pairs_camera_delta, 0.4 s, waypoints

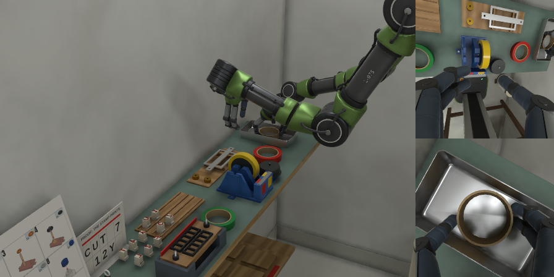R 246 -27 2360, -2 63 77, 100 -6 7, 79, tips 0 -49 145, 12 47 147, -12 47 147. L 97 -62 1886, 9 73 68, 48 -63 61, 42, tips 0 30 145, 12 -29 147, -12 -29 146. Base. Camera 1074, -2 -89 -45

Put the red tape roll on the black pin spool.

R: position x=+0 y=+0 z=+0 grip=+15 thumb thumb_x=+0 thumb_y=-7 thumb_z=+0 index index_x=+0 index_y=+8 index_z=+0 middle middle_x=+0 middle_y=+8 middle_z=+0 | L: position x=+0 y=+0 z=+0 grip=-1 thumb thumb_x=+0 thumb_y=+0 thumb_z=+0 index index_x=+0 index_y=+0 index_z=+0 middle middle_x=+0 middle_y=+0 middle_z=+0 | base forward=+0 left=+0 turn_left=+0.0
